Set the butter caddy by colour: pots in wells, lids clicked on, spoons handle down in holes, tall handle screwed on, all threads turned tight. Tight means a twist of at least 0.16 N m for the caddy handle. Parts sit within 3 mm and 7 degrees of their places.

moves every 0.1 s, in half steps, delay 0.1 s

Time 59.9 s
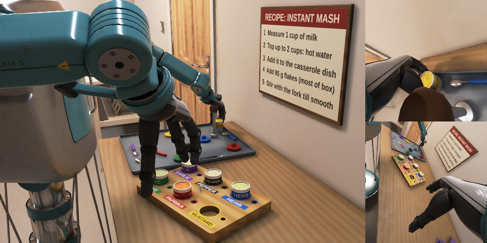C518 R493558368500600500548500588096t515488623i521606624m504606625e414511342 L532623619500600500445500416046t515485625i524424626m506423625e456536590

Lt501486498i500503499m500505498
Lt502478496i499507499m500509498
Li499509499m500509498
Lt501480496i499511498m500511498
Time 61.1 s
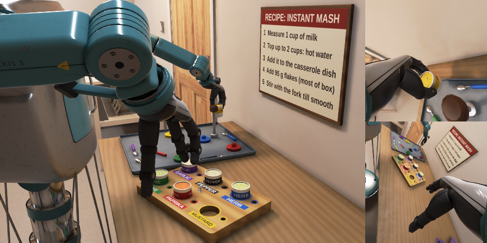C518 R493559368500600500548500588096t515488623i521606624m504606625e414511342 L531599616500600500439501420042t515482624i524424625m507424625e447521601

L493392429500524500500
L490402412500524500500
L491416399499524502500
L491428390499524502500
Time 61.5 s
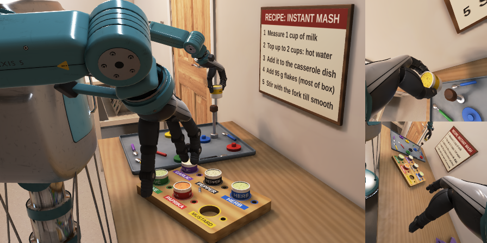C518 R493558368500600500548500588096t515488623i521606624m504606625e414511342 L529575598501600501425501433042t515482624i524425625m507424625e442513605

L490440383499524502500
L487448379499524502500e519478489
L487456375499524502500e532476480
L488464373499524502500e537476476
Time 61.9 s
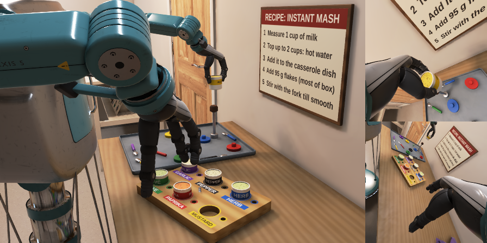C518 R493559368500600500548500588096t515488623i521606624m504606625e414511342 L526565576501600501416501445042t515482624i524425625m507424625e445509602

L489472371499524502500
L487478370499524502500
L485486369499524502500
L488490368500524500500e557488450
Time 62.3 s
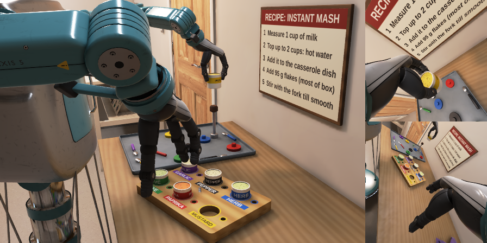C518 R493558368500600500548500588096t515488623i521606624m504606625e414511342 L523560549500600501408500461042t515482624i524425625m507424625e456506595

L487498370500524500500e559490440
L485502369500524500500e558490433
L485508369497524501500e556498430
L486514372497524501500e554500420
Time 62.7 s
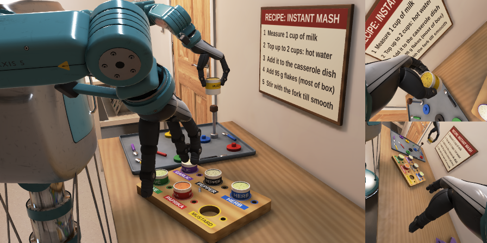C518 R493558368500600500548500588096t515488623i521606624m504606625e414511342 L519560517500600501402500480042t515482624i524425625m507424625e468504580

L488522373500524500500
L488526373500524500500
L487534375498524499500
L486540377498524499500e532524411
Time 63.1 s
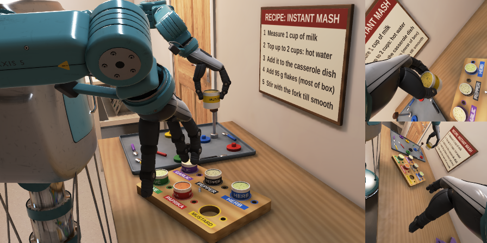C518 R493558367500600500548500588096t515488623i521606624m504606625e414511342 L516565490500600501400500497042t515482624i524425625m507424625e478508561

L488550382498524499500e525526405
L488558386500524500500e517534408
L489570394500524500500e510546413
L490580401498522499500e503552414
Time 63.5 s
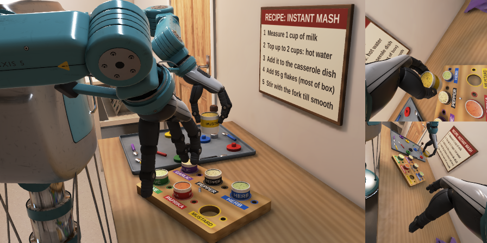C518 R493558367500600500548500588096t515488623i521606624m504606625e414511342 L514576468500600501401499513042t515482624i524425625m507424625e481515541

L490594412498522499500
L493602425498524499500e485586445
L496610446498524499500e472618466
L497614467498522499500e462626483
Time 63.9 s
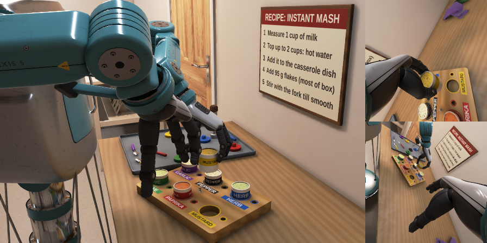C518 R493558367500600500548500588096t515488623i521606624m504606625e414511342 L511599449499600501405499531042t515482624i524425625m507424625e478533528

L498598486498516499500e460606491
L499574497499510497500e464578495
L501540503t502479495e479542501
L501514503e493516501
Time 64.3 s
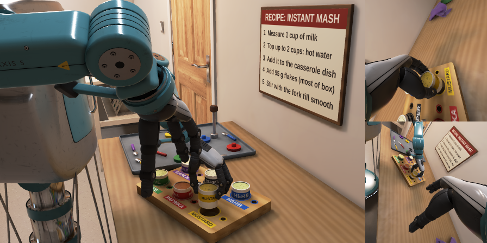C518 R493558368500600500548500588096t515488623i521606624m504606625e414511342 L511614447500600501408499539042t515482624i524425625m507424625e471549526

hold
hold
hold
hold
hold
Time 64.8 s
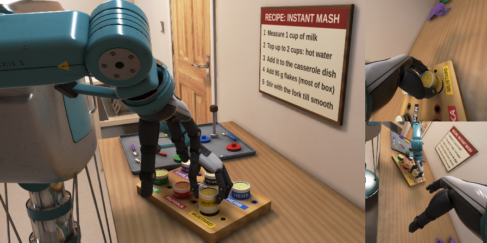C518 R493558368500600500548500588096t515488623i521606624m504606625e414511342 L511615447500600500408500539042t516481624i524424625m507424625e471550527

L501500503
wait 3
L500500500
hold
hold
L499502497503500499500
Le493510492
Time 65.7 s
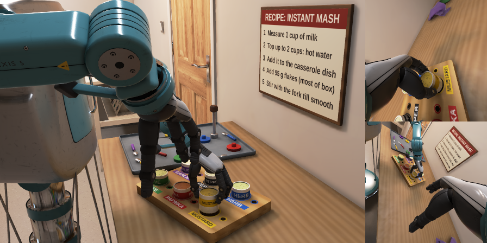C518 R493558368500600500548500588096t515488623i521606624m504606625e414511342 L511615447500600500408500539042t516481624i524424625m507424625e471550526

L501504498
L500506500e492516498
L500508500501500498500
L500514500
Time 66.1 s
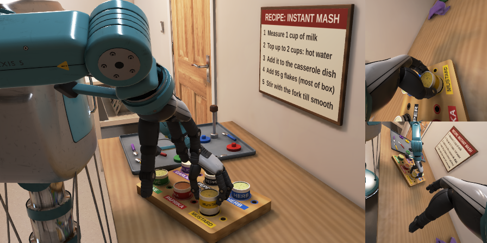C518 R493559368500600500548500588096t515488623i521606624m504606625e414511342 L511616447501600501408500539042t516481624i524424625m507424625e469553526

L501518498
L500520500
L499518502
L500514500
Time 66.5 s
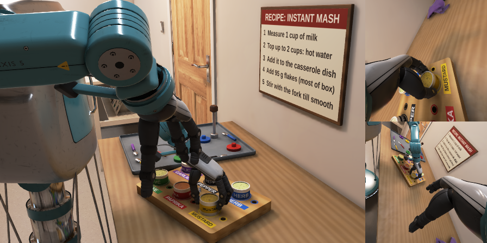C518 R493558368500600500548500588096t515488623i521606624m504606625e414511342 L511620447501600502408500539042t516481624i524424625m507424625e468555525

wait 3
L499502502t501490499i499505500m500505499
Lt501500500i500500501m500501500
Lt500501500i500499500m500499500
Lt500501500i500499500m500499500
L500502500t500502500i500498499m500498500
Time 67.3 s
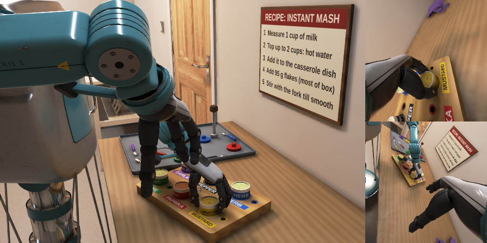C518 R493558368500600500548500588096t515488623i521606624m504606625e414511342 L511621447501600502408501539046t516483624i524423626m507422626e468555525

Lt500503500i500498500m500497500
Lt500508500i500492500m500492500
Lt499506500i500494500m500495500
hold
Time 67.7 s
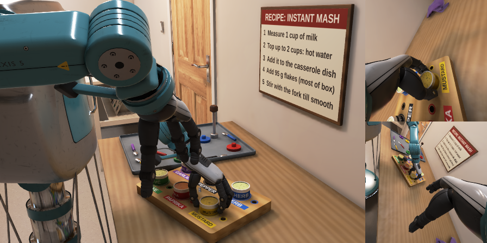C518 R493558368500600500548500588096t515488623i521606624m504606625e414511342 L511622447501600502408500539057t516489625i524417626m507417626e468555524

hold
L499482506t500499500i500501500m500501500
L496452516
L491442545499498502500t500498500
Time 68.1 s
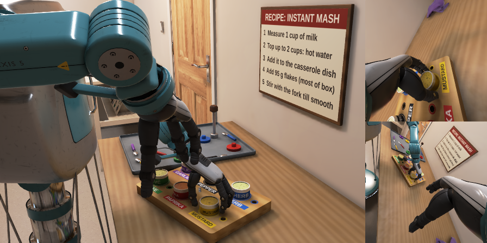C518 R493559367500600500548500588096t515488623i521606624m504606625e414511342 L511617449502600502408501539059t515490624i524416625m507416626e469554527

L482454585499494502500t500493500i499503500m500503499e515484595
L478468614500494500500t500498500i500502500e505488619
L475480624500494500500t500496500i500502500e491490623
L473488625499494502500t500490499i500506500m500506500e479490622
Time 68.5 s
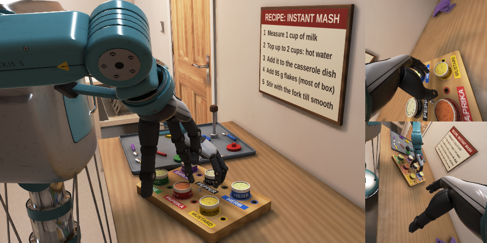C518 R493559368500600500548500588096t515488623i521606624m504606625e414511342 L507610467502600501407501536053t515486625i524418625m507419625e470551550

L473494625501492503500t500498500i500505500m500504501e467488618
L472498627501492503500t500499500i500505500m500504501e458484615
L474500628501494503500t500496500m500502500e448480613
L472504627501494503500t500499500i500502500m500502500e439476608
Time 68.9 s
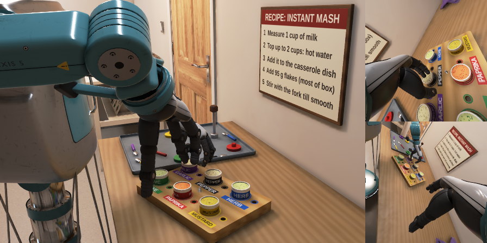C518 R493558368500600500548500588096t515488623i521606624m504606625e414511342 L502608493501600501405501531043t515482624i524424626m507424626e462548575

L473506625499494502500t500496499i500503499m500504499e432472600
L474510623499494502500t501490498i499507499m500507498e426466593
L474514623499494502500t500501500i500501500m500501500e420464583
L474520622500494500500t500496500i500502500m500502500e419464571
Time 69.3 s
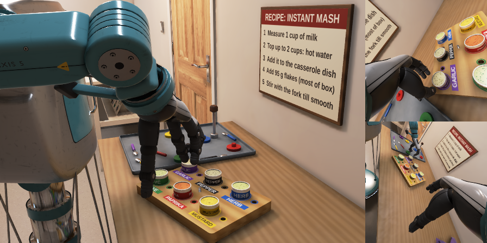C518 R493558368500600500548500588096t515488623i521606624m504606625e414511342 L497609520500600500404500527030t516474623i523429625m507429624e446541596

L475528617502494501500t499502501i500500501m500500501
L480534593501494503500
L489542557t500491498i500505499m500505499
L495536527500498500500t500499500i500502500m500501500
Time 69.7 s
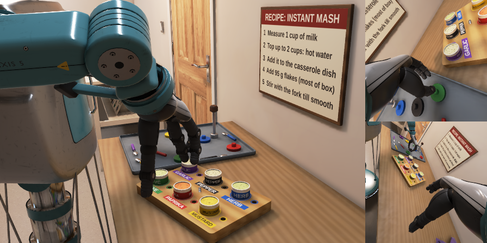C518 R493558368500600500548500588096t515488623i521606624m504606625e414511342 L492617543499600500403499523028t515474624i523430625m507430625e434537604

L498520508t501492498i500505499m500504499
Lt500504501i500500501m500500501
hold
hold
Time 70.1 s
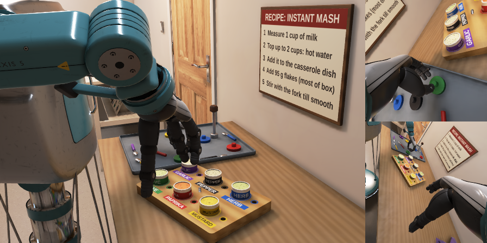C518 R493558368500600500548500588096t515488623i521606624m504606625e414511342 L492620544499600500403499523024t515471623i524433625m507432625e433538604

hold
hold
L501498498
hold
hold
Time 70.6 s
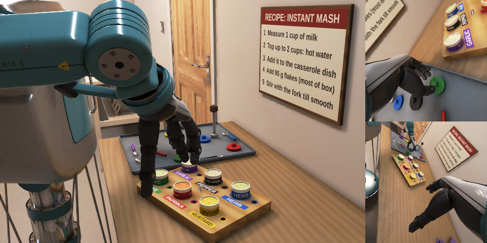C518 R493558368500600500548500588096t515488623i521606624m504606625e414511342 L492619543499600500403499523027t515474624i524432626m507432625e434538604

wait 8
L499520502
L499538502498498499500
L500538500
L500526500
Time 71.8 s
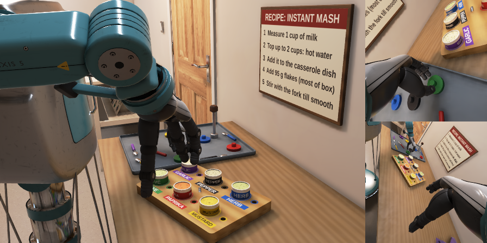C518 R493558368500600500548500588096t515488623i521606624m504606625e414511342 L492624544500600500402500522028t515474624i524432626m507432626e434541603

L500512500
L500504500
hold
Lt500496501i500507500m500505500
hold
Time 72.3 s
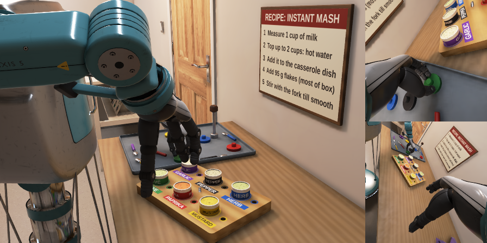C518 R493558368500600500548500588096t515488623i521606624m504606625e414511342 L492626543500600499402500522027t515474624i523432626m507432626e434542603

Lt500495500i500507499m500506500
Lt500499499i500507499m500506499
Lm500506500
Lt500495499i500501499m500502499
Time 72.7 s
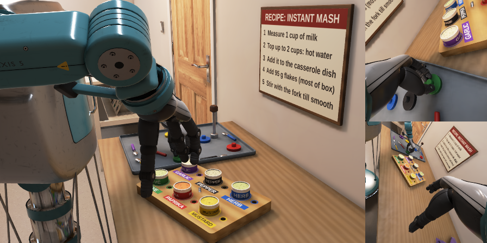C518 R493558368500600500548500588096t515488623i521606624m504606625e414511342 L492627544500600499402500522015t515471624i524441625m507440625e434542603

Lt501485496i499505498m499504498
Lt502476492i498509496m499508495
Lt503476491i498512496m499510495
Li498513495
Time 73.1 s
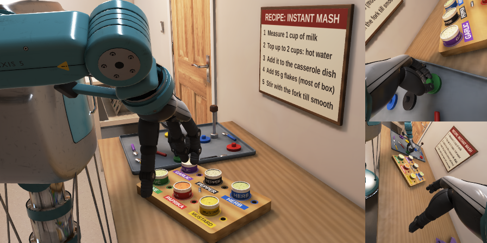C518 R493558368500600500548500588096t515488623i521606624m504606625e414511342 L492627544500600499402500522009t515466623i524442625m506442624e434542603

Lm500510495
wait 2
L505470491
L513438479500496500500
L526428453500494500500e538486488
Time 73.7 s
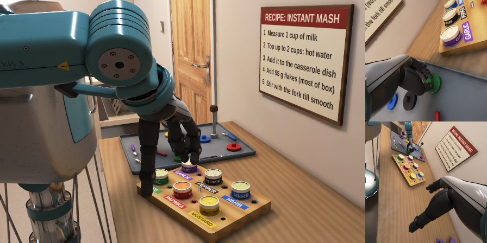C518 R493558368500600500548500588096t515488623i521606624m504606625e414511342 L493622542500600499402500521009t515466623i525443625m507442624e435540603

L534434423500492500500e561502468
L534446401502492501500e575518448
L524458391502492501500e578528434
L503470387500492500500e571534426
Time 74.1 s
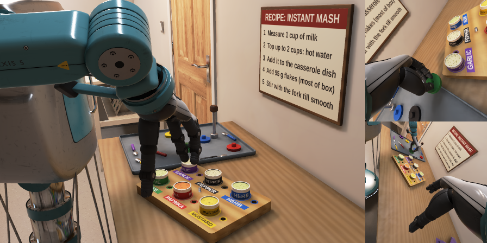C518 R493558368500600500548500588096t515488623i521606624m504606625e414511342 L499610525500600500401500516009t515466623i525443625m507442624e449542593

L481478387500492500500e562538422
L457486395500492500500e547544421
L436494405500492500500e533548421
L422502418501492498500e518550424
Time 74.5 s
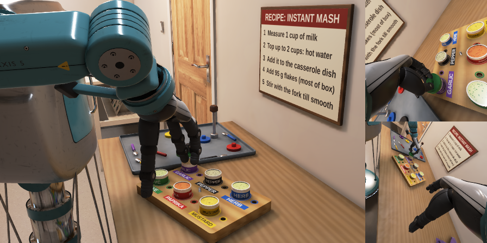C518 R493559367500600500548500588096t515488623i521606624m504606625e414511342 L493605503500600500400500510009t515466623i525443625m507442624e459551576

L417510434500494500500e506550431
L437520457500494500500e496540451
L463526477
L485520490
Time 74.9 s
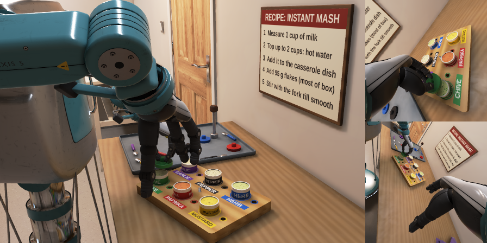C518 R493558367500600500548500588096t515488623i521606624m504606625e414511342 L478608491500600500400500505009t515466623i525443625m507442624e459560565

L495508497
hold
hold
hold
hold
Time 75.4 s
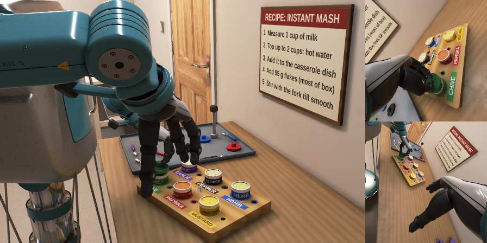C518 R493558368500600500548500588096t515488623i521606624m504606625e414511342 L477610490500600500400500505009t515466623i525443625m507442624e459561565

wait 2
L499504502497500501500
L499506502496500503500i496513495m499510496
L499510502496500503500
L500514500
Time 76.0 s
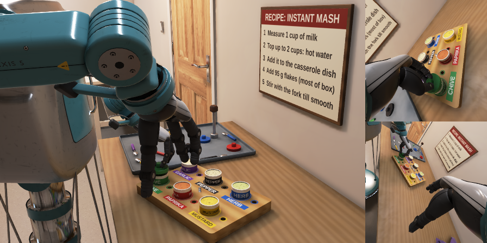C518 R493558368500600500548500588096t515488623i521606624m504606625e414511342 L477611490499600498400499505009t515466623i524442625m506443624e458561566

L500518500
L500518500
L500516500
L500516500
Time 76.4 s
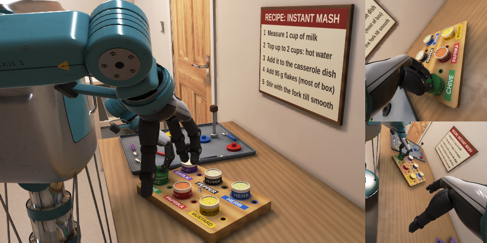C518 R493558368500600500548500588096t515488623i521606624m504606625e414511342 L477614490499600498400499505009t516466624i523442625m506443624e457562566

L500518500
L499522502
L497522501t502476491i498511496
L497520501
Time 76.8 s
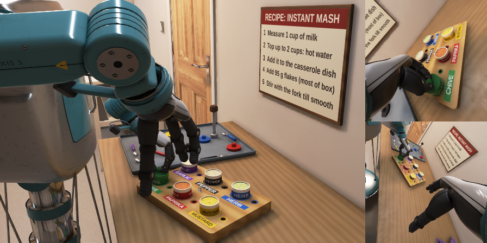C518 R492558368500600500548500588096t515488623i521606624m504606625e414511342 L477615490500600497400500505009t515467624i523443625m506443624e456562566

L497514501
L497506501
L497500501
L500494500e507494499
L500492500e507492499
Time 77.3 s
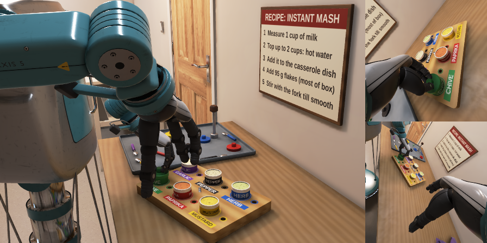C518 R493559368500600500548500588096t515488623i521606624m504606625e414511342 L477614490499600498400499505009t515466624i523442625m506443625e457562566

hold
hold
hold
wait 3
L500504500
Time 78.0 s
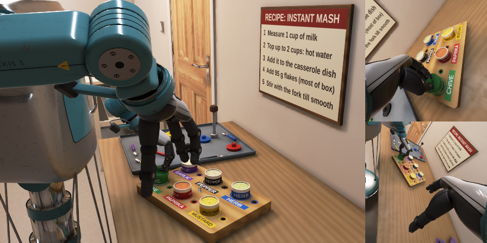C518 R493558368500600500548500588096t515488623i521606624m504606625e414511342 L477614490499600498400499505009t515466624i523442625m506443625e457561566

L500508500t502483494i499510496m500508496
Lt501494499i500503499m500503499
Lt500501500i500499500m500499500
Li499498500m500498500
